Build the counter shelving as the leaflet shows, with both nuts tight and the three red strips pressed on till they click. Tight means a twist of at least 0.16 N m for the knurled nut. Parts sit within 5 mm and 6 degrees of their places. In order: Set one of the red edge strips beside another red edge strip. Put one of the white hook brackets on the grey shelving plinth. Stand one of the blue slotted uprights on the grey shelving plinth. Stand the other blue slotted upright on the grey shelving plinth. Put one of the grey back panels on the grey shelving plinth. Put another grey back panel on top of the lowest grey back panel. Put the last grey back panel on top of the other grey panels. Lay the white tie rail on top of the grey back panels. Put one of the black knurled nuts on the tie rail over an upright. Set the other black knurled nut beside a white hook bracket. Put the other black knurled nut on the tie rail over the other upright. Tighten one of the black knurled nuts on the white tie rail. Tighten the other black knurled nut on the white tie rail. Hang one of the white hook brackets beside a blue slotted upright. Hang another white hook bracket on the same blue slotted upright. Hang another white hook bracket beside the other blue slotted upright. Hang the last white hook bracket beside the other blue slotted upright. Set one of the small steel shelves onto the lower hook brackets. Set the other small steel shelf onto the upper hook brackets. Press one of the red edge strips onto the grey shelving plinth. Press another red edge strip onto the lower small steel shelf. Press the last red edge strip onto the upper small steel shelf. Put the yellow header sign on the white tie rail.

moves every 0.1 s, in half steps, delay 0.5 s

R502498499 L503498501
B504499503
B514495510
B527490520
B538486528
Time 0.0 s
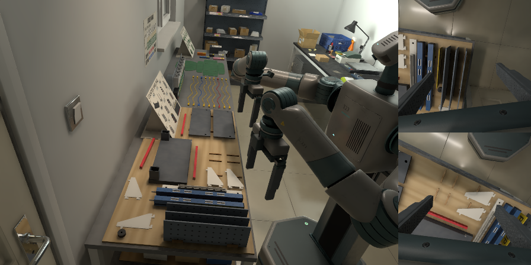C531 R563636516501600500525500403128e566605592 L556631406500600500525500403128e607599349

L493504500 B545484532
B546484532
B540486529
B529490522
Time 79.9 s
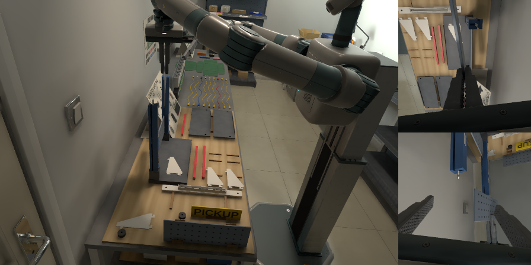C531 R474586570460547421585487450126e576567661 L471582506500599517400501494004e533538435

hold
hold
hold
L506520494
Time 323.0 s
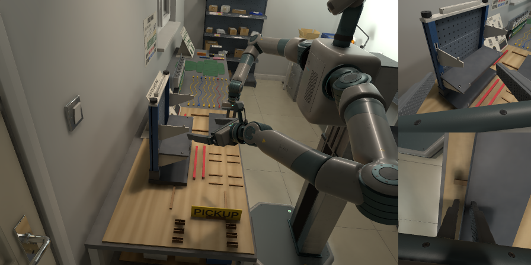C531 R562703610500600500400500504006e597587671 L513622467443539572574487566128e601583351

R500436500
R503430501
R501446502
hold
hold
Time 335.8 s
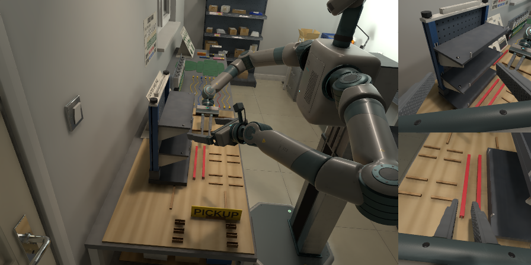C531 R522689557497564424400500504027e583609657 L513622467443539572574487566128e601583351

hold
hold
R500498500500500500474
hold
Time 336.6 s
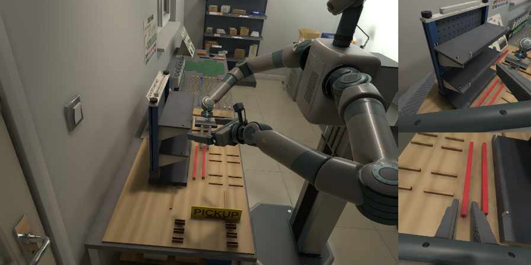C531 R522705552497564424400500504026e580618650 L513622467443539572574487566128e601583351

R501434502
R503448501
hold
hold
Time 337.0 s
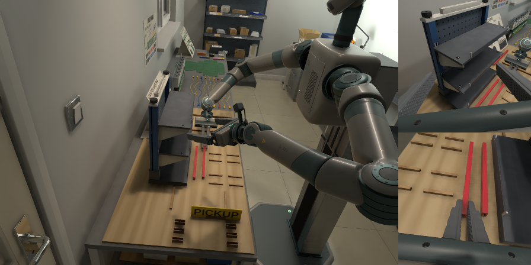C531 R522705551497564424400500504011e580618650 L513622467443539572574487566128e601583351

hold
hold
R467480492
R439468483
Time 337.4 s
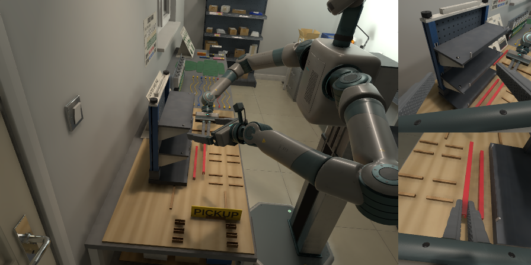C531 R522697552497565424400500504011e580613653 L513622467443539572574487566128e601583351

R436466483
hold
hold
hold
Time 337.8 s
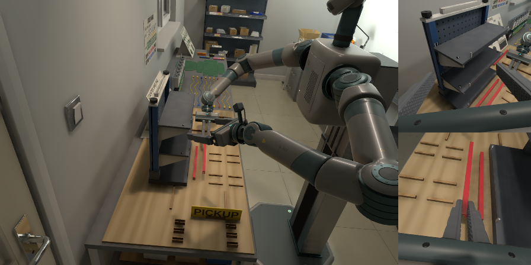C531 R522696552497565424400500504011e580613653 L513622467443539572574487566128e601583351

hold
hold
hold
R480500502
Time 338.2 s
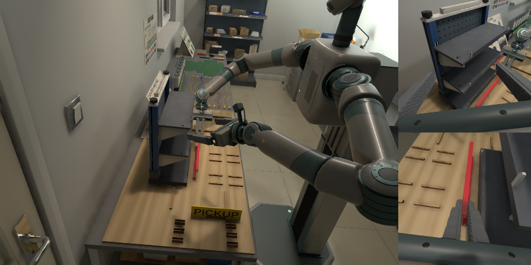C531 R513692549497565424400500504011e575612649 L512622467443539572574487566128e601583351

R460500503
R447502504501502502500
R448508503
R464512503
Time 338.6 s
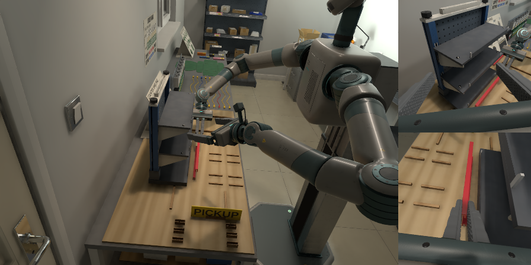C531 R513692549497564424400500504011e575612649 L513622467443539572574487566128e602583351

R482516501
R494520501
R500520500e493510488
hold
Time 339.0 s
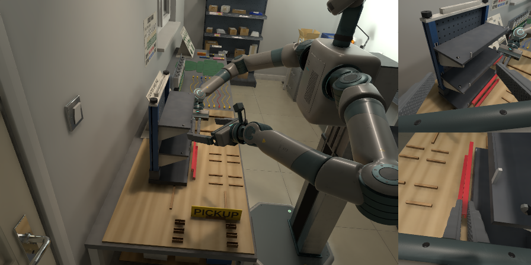C531 R507692550497565424400500504011e573613647 L513622467443539572574487566128e601583351

R503508501
hold
hold
hold
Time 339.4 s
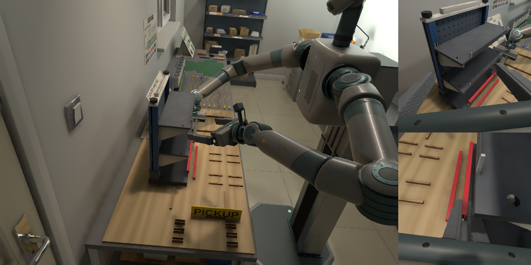C531 R504695550496565424400500505011e571615644 L513622467443539572574487566128e601583351

hold
hold
R501498502
hold
hold
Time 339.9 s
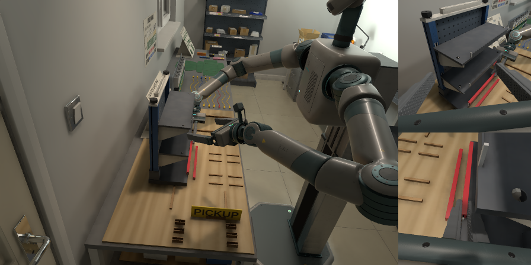C531 R504697550496565424400499505011e570615643 L513622467443539572574487566128e601583351

R501502502
R501508502
R501512502
R501512502
hold
R501506502500502500500
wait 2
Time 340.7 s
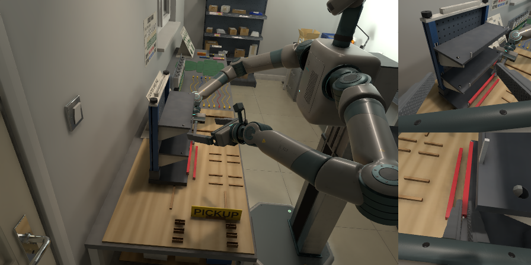C531 R504698550496565424400500504011e570616643 L513622467443539572574487566128e601583351

hold
R501500502
R501494502
hold
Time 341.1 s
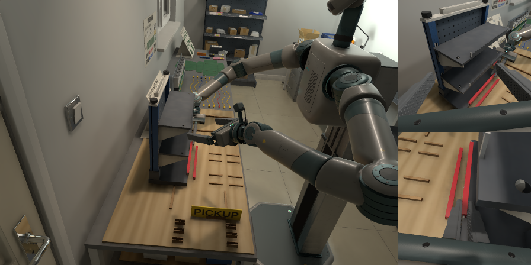C531 R504699550497564423400500504011e570617642 L513622467443539572574487566128e601583351

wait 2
R501500502
R501504502500500500514
R501506502500500500513
hold
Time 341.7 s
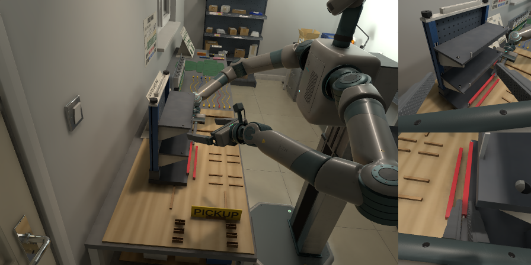C531 R504698550497564423400500504011e570617642 L513622467443539572574487566128e601583351

R503502501
R504494500
R512470500
R522446501
R548446499
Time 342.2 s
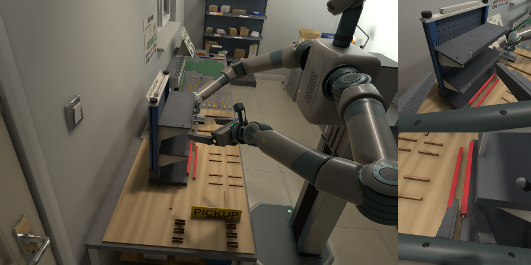C531 R503699550497564423400500504024e570617642 L513622467443539572574487566128e602583351

R571464497
R564484498
R541494498498500501500
hold
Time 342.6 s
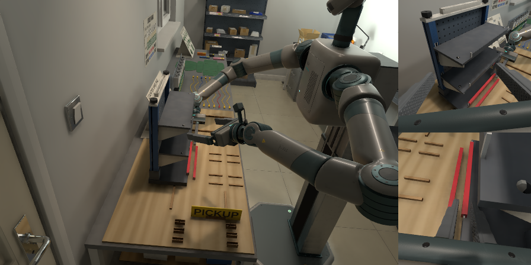C531 R504697550497564423400500505024e571617642 L513622467443539572574487566128e601583351

hold
hold
hold
R494486525500500500510
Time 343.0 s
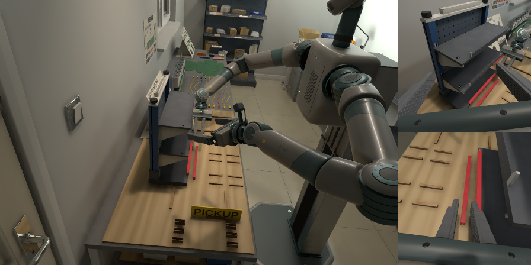C531 R513692550496565424400500505024e575612649 L513622467443539572574487566128e602583351

R487474545
R486474546
hold
hold
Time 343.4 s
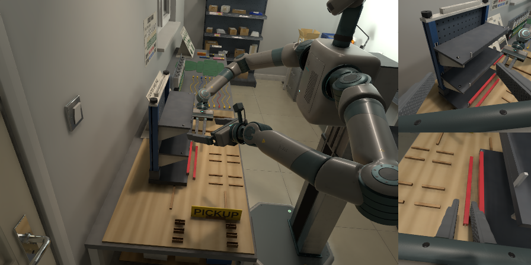C531 R514692550496564423400499505024e576612650 L513622467443539572574487566128e601583351

hold
hold
hold
hold
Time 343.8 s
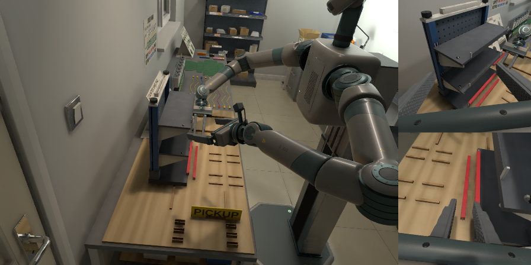C531 R512689555496564423400499505034e578610652 L513622467443539572574487566128e601583351

hold
R499526491500500500494
R499552482500500500492e482528471
R498574473e478544460
R497576472
R500566477
R500548481
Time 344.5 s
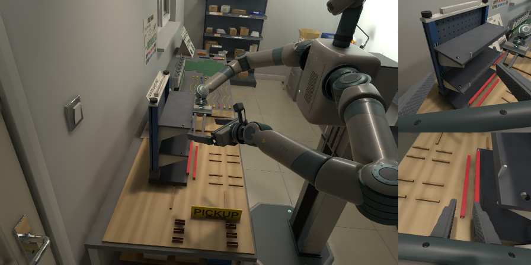C531 R512688556496564423400500505034e578610653 L513622467443539572574487566128e601583351

R501528490
hold
hold
R503500501500500500474
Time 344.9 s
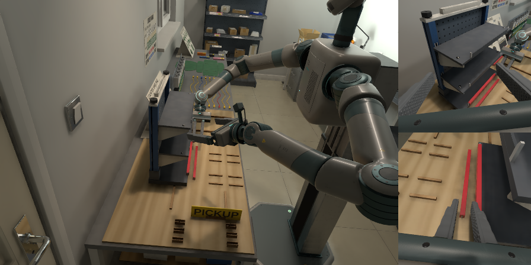C531 R511698552496564423400500505026e575615648 L513622467443539572574487566128e601583351

hold
hold
hold
R503492501
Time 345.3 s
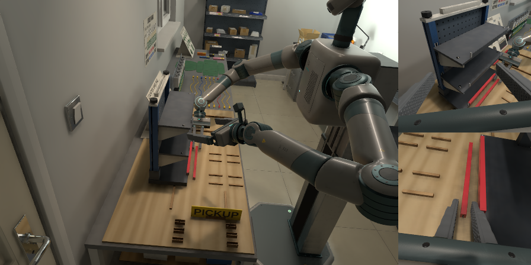C531 R511705550496564423400500505026e575620644 L513622467443539572574487566128e601583351

R503464501
R501436502
R501436502
hold
hold
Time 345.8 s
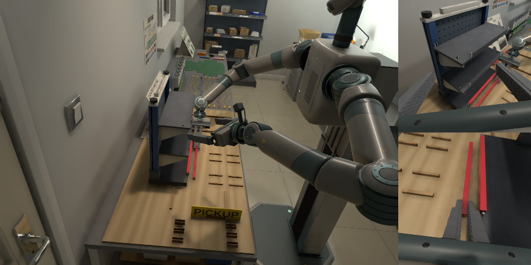C531 R511705550496564423400500505011e575620644 L513622467443539572574487566128e601583351

hold
hold
hold
R521460504
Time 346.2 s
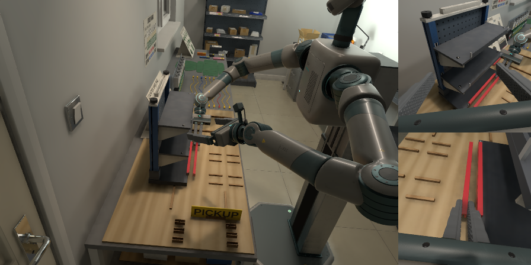C531 R511698550496564424400500505011e575615647 L513622467443539572574487566128e601583351

R540422508
R551386511501498502500
R548372510e525418553
R526368505e511422538
